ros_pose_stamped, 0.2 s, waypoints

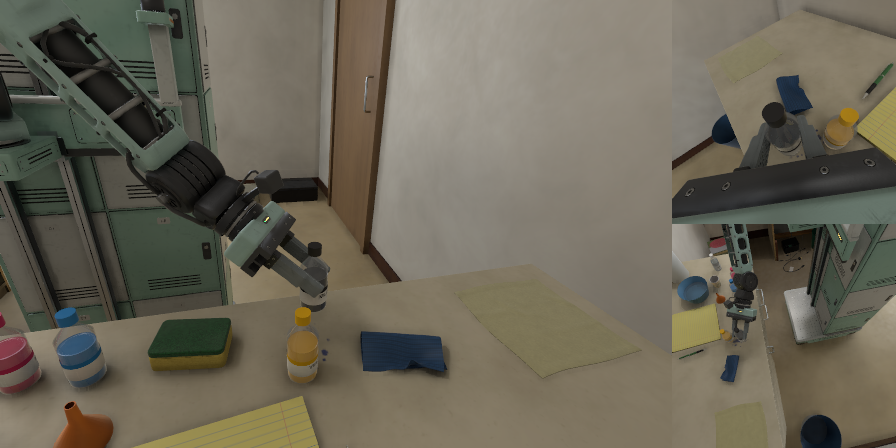R 638 444 898, 35 73 -59, 90 -44 0, 37. Camera 1020 347 1166, -87 27 -42, 28 96 5
pose: {position: {x: 0.6383, y: 0.4437, z: 0.8978}, orientation: {x: -0.758, y: -0.471, z: -0.382, w: 0.241}}
gripper: {position: 0.0368}

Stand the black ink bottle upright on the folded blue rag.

pose: {position: {x: 0.6631, y: 0.4835, z: 0.9008}, orientation: {x: -0.757, y: -0.471, z: -0.384, w: 0.240}}
gripper: {position: 0.0292}
